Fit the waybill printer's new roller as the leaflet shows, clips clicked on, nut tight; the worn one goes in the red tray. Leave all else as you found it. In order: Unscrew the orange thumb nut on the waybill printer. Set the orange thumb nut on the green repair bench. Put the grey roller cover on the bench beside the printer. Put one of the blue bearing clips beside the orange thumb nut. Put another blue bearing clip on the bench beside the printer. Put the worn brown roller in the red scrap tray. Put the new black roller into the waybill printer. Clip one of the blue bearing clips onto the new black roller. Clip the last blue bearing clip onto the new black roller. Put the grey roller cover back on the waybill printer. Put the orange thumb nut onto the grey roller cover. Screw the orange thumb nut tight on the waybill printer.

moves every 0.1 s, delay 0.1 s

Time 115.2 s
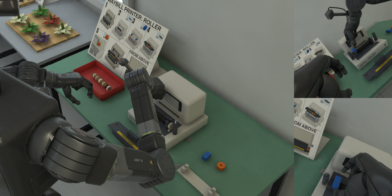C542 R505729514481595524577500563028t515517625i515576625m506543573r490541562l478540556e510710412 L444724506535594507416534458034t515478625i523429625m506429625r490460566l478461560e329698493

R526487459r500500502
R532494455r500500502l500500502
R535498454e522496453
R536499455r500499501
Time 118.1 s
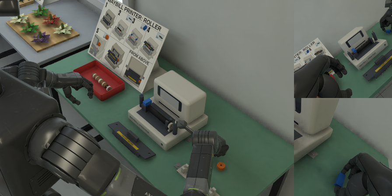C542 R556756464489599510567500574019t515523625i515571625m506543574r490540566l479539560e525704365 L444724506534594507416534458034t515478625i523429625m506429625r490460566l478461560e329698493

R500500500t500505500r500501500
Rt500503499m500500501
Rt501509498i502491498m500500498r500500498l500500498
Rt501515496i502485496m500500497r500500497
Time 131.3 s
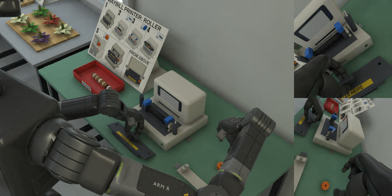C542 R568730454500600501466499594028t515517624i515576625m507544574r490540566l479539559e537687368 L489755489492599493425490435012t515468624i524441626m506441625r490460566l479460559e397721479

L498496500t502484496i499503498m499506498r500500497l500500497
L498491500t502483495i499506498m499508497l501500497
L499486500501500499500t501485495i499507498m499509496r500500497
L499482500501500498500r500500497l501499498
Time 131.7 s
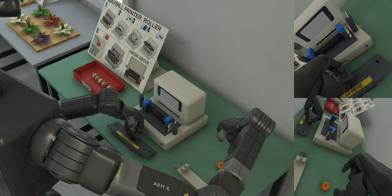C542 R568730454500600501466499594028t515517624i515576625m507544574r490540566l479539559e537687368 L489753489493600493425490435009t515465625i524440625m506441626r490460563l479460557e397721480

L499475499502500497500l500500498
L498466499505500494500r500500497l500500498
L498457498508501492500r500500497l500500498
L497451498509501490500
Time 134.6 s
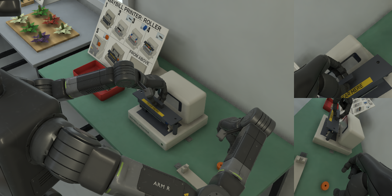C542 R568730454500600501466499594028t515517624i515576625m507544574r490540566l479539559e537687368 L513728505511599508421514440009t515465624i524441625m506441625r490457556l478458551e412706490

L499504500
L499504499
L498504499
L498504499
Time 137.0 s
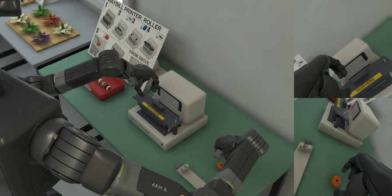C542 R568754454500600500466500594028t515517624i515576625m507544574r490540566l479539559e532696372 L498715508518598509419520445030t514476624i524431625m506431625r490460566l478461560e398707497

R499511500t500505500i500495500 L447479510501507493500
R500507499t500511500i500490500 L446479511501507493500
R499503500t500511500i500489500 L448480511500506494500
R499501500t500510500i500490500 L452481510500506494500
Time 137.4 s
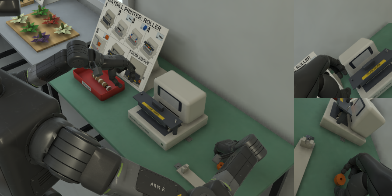C542 R568758454500600500466500594015t515526624i515568625m507544574r490540566l479539559e531697374 L478707512528596508416529453030t514476624i524431625m506431625r490460566l478461560e376708502

Rt500503499i500496499m500500499 L460484508500505495500
Rt500510497i501490497m500500497r500500498l500501498 L470488506500504496500
Rt501517494i502484494r500500497l501500497 L483493503500502498500
Rt502518495i503484495m500500497l501501497
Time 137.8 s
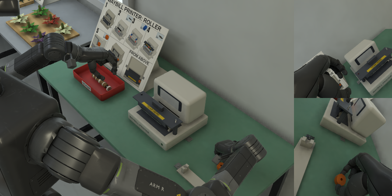C542 R568758454500600500466500594011t515528624i515565625m507544572r490540564l479539558e531697374 L466702515534594507416534458030t514476624i524431625m506431625r490460566l478461560e362706503

Rt502518495i503482495m500500497r500500497l501501498 L498499500
Rm500500497r500500497l500500498
Rm500500497l500500498
R499498500m500500497r500500497l500500498
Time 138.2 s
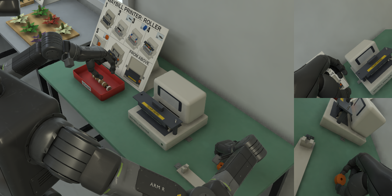C542 R568758454500600500466500594011t515529624i516565625m507544568r491540561l479540555e531697374 L466702515534594507416534458030t514476624i524431625m506431625r490460566l478461560e361706503

R499493500
R499486500m500500497r500500497l500501498
R497479501e506491493
R492475503m500500497r499501498l500501498
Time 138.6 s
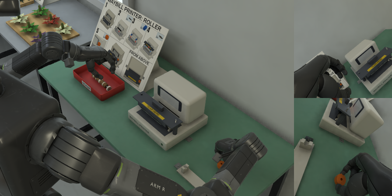C542 R568754455501600500466500594011t515529624i516565625m507544565r491540558l479541553e532696372 L466702515534594507416534458030t514476624i524431625m506431625r490460566l478461560e361706503

R483472508
R474469514
R466465520m500501499r500502499l500501499
R462463522
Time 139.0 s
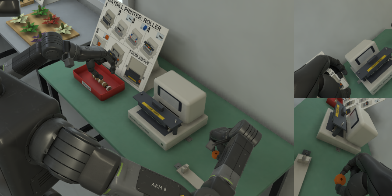C542 R559742460501600500466500594011t515529624i516565625m507544563r490541557l478542551e534693370 L466702515534594507416534458030t514476624i524431625m506431625r490460566l478461560e361706503

R460462523
R460462523
R460463524500497501500
R462467526500494501500
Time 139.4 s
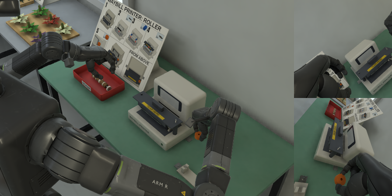C542 R544727469501600500465500594011t515529624i516565625m507545563r490542556l478542551e535691373 L466702515534594507416534458030t514476624i524431625m506431625r490460566l478461560e361706503

R466477528500488500500
R473488528500483500500
R480496526500481500500
R484500524500481500500
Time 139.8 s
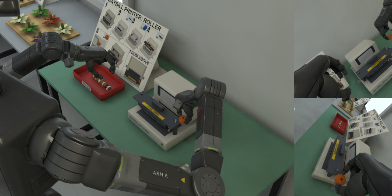C542 R532722481501600500444500583011t515529624i516565625m507545563r490542556l478542551e535691388 L466702515534594507416534458030t514476624i524431625m506431625r490460566l478461560e361706503

R488505518500484500500
R491508514500487500500
R494512507500492500500
R497512503
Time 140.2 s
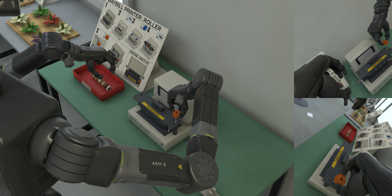C542 R529725486500600500432500574011t515529624i516565625m507545563r490542556l478542551e533692397 L466702515534594507416534458030t514476624i524431625m506431625r490460566l478461560e361706503

R499508500
hold
hold
hold
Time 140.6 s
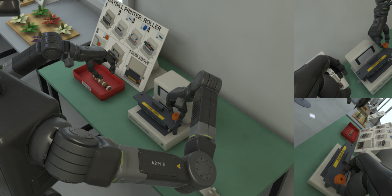C542 R529727486500600500432500573011t515529624i516565625m507545563r490542556l478542551e532693397 L466702515534594507416534458030t514476624i524431625m506431625r490460566l478461560e361706503

hold
R500499499501499501500
R500500498502499502500
R500501498
R500502499
R499503500
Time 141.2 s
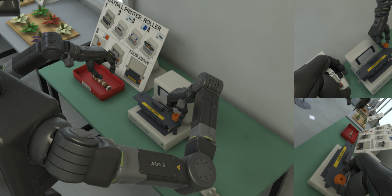C542 R529728486498600502431498573011t515529624i516565625m507545563r490542556l478542551e532693396 L466702515534594507416534458030t514476624i524431625m506431625r490460566l478461560e361706503

R499504500
R499504499
R499503499
R499503499
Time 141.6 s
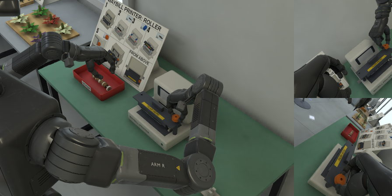C542 R529730486498600502431498573011t515529624i516565625m507545563r490542556l478542551e531694396 L466702515534594507416534458030t514476624i524431625m506431625r490460566l478461560e361706503

R499503499t503518495i502482494r500501499
hold
hold
R499501499499501499500
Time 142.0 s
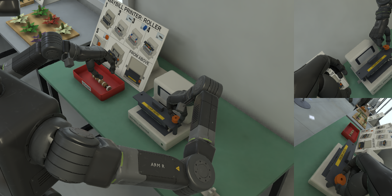C542 R529731486499600502431498573011t515529624i515565625m507545563r490543556l478542551e531694396 L466702515534594507416534458030t514476624i524431625m506431625r490460566l478461560e361706503

R499501499498506498500
R500502499498524499500t503516495i503484494
R500502499499543500500i503484495
R500501498500553500500i503485495
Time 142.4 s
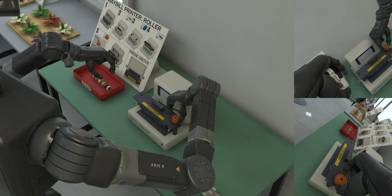C542 R529731486500600500455500590011t516529624i515565625m507545563r490543556l478542551e531696391 L465702515534594507416534458030t514476624i524431625m506431625r490460566l478461560e361706503

R499501498500555500500t502517495i502483494
R499502499500556500500i502482494
R499501499500557500500
R499501499500557499500
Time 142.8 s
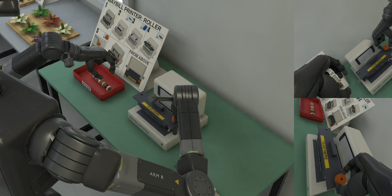C542 R529731486500600500520500598011t515529624i515565625m507545563r490543555l478542551e528701387 L466702515534594507416534458030t514476624i524431625m506431625r490460566l478461560e361706503

R499501500500557499500
R499501500500558499500
R499501500500556500500t502514496i502486496
R499500499500544500500t501505499i501495499
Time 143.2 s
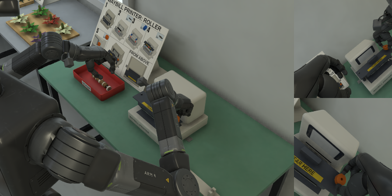C542 R529731486500600501583500556011t515529624i515565625m507545563r490543555l478542551e518709400 L465702515534594507416534458030t514476624i524431625m506431625r490460566l478461560e361706503

R500500499499526500500t501500500i500501500
R500500499499493499500t500499500i500501500
R500500499499463499500t501498500i500502500e520492471
R500499498500444500500t500498500i500502500
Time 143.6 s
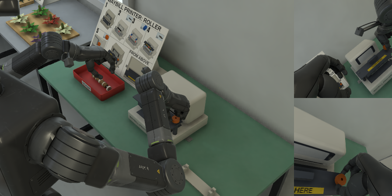C542 R529731487500600500591500541014t515527624i515567625m507545563r490543555l478542551e518709400 L465702515534594507416534458030t514476624i524431625m506431625r490460566l478461560e361706503

R500499498500440501500t500496500i500503500
R500498499501440501500i500503500
R500497500501441501500i500502500m500500501r500500501
R500497500502443501500t500498500m500499505r500499502l500499501e522473487
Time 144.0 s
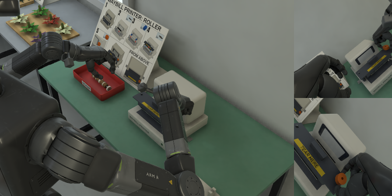C542 R529731486500600498534501594020t515523624i515571625m507545563r490543556l478542551e528701387 L466702515534594507416534458030t514476624i524431625m506431625r490460566l478461560e361706503

R500498500502445501500i500501500m500499506r500498506l500498503
R500498500501447501500t499504500i500496500m499499510r500498510l501497509e513478512
R500497500501446501500
R499497501501450501500t500504500
